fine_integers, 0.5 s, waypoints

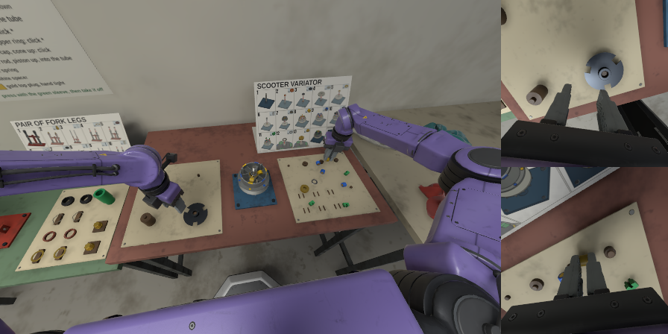R 564 -426 26, 0 0 -100, -31 -95 0, 13. L 390 190 101, 2 -1 -100, -51 -86 0, 42. Base. Head -9 53. Camera 124 -11 604, 60 -9 -80, -15 -99 0
56397,-42573,2574,31017,-4852,10,1290,38990,18987,10112,30303,-8238,250,4183,0,0,0,-1498,9189

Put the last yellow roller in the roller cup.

55707,-40446,6574,31102,-4640,18,0,38928,18899,10027,30303,-8238,252,4183,-65,1,8,-1495,9188
